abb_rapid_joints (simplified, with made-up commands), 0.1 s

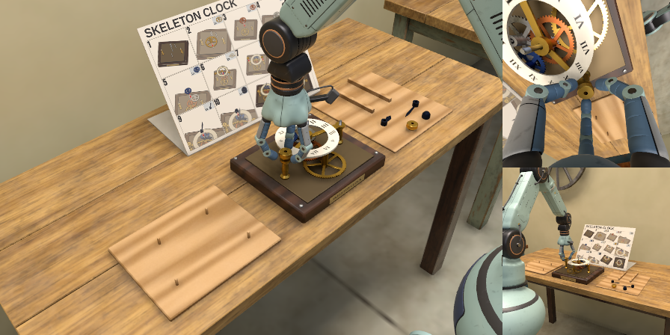R joints 9 24 108 2 39 -117, 446 -70 106, 0 0 -100, -28 96 0, 32, tips 0 -24 146, 21 12 146, -21 12 147. Torso joints 249. Base. Camera 60 620 758, 42 -62 -66, -84 -54 -3
MoveAbsJ [8.6,24.4,108.0,2.3,38.5,-116.8], v10, fine, tool0;
g_MoveTo 32.3;
Set_thumb [0.0,-23.9,146.3];
Set_index [20.8,12.3,146.3];
Set_middle [-21.2,12.1,146.6];
Set_torso [248.8];
Set_base [0.0,0.0,0.0];

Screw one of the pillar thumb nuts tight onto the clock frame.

MoveAbsJ [8.6,24.3,108.3,2.2,38.2,-146.2], v20, fine, tool0;
g_MoveTo 30.2;
Set_thumb [0.0,-21.8,146.3];
Set_index [18.7,11.2,146.4];
Set_middle [-19.1,11.0,146.6];
Set_base [-0.1,0.0,0.0];
